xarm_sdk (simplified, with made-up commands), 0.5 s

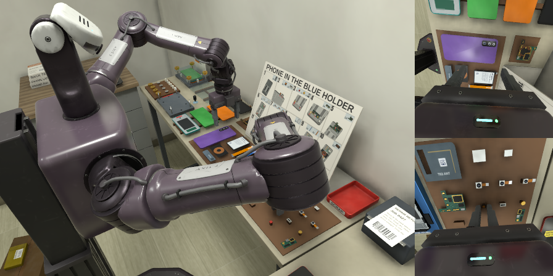R 454 -189 27, 0 -1 -100, 0 -100 1, 14. L 527 222 97, -1 0 -100, 100 0 -1, 81. Base. Camera 75 -651 723, 31 75 -58, 88 -45 -11
right.set_servo_cartesian([453.7, -189.4, 26.8, 179.6, -0.1, 0.2])
right.set_gripper_position(105)
left.set_servo_cartesian([527.2, 222.0, 96.5, -179.7, 0.0, 89.9])
left.set_gripper_position(626)
base.move(0.0, 0.0, 0.0)

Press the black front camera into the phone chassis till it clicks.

right.set_servo_cartesian([453.5, -189.7, 26.0, 179.6, -0.1, 0.2])
right.set_gripper_position(0)
base.move(0.1, -0.1, 0.0)
